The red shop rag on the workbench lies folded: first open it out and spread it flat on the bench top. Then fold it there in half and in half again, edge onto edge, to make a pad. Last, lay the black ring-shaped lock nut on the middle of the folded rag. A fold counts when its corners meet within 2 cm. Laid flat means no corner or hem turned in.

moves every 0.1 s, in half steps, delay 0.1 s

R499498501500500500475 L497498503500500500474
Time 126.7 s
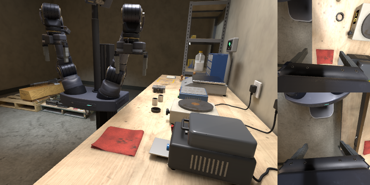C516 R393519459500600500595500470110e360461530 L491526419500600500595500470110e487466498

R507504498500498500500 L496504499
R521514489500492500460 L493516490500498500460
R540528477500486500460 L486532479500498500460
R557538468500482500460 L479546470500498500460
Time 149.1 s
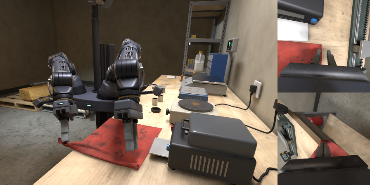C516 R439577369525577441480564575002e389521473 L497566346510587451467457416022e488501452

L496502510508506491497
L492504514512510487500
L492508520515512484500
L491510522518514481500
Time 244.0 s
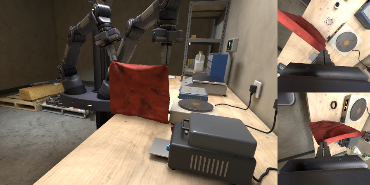C516 R470516430528591468592465481002e404484506 L525516412500600500595500530002e492475481

R478556441494502500500 L479556440500500500500
R479558443492500500500 L478560444
R479560443492502500500 L479560443
R478562444493502499500 L479558443
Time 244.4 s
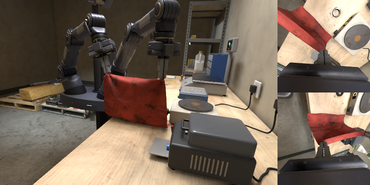C516 R465529416527589464592465482002e403488500 L521529399500600500595500530002e491482471

R479560443493502499500 L479560443
R479560443492500500500 L478562444
R480558446492500500500 L481558447
R483548457 L486548457
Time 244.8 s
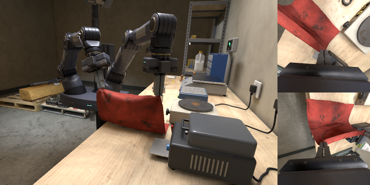C516 R461543403527587459592464483002e402494493 L516542386500600500595500530002e490493459

R489532471496502499500 L489532471
R494514486 L492516488
R497502500
hold
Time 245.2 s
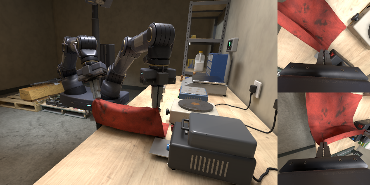C516 R460547399527586457591463483002e402498491 L515547382500600500595500530002e489498455

hold
hold
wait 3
R505506518506498503500 L505506518
R513516536513498507500 L514514535
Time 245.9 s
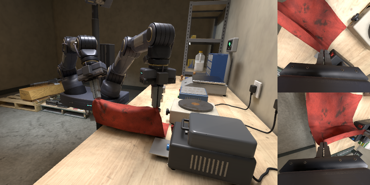C516 R460547399526587458592464483002e403498491 L515547382500600500595500530002e490496457

R520524552519500509500 L522522553
R524532563522500512500 L524530563
R521540563522500512500 L521536563
R518546563520500511500 L519542562
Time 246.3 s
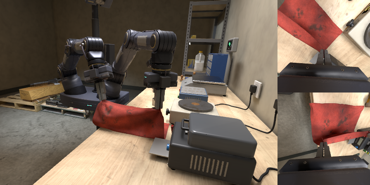C516 R465553410520594471594473479002e408502491 L520553393500600500595500530002e493486468

R516548559520500511500 L516548559
R515550557517500511500 L515550555
R512548546516500509500 L512546546
R508542538512500508500 L510540539
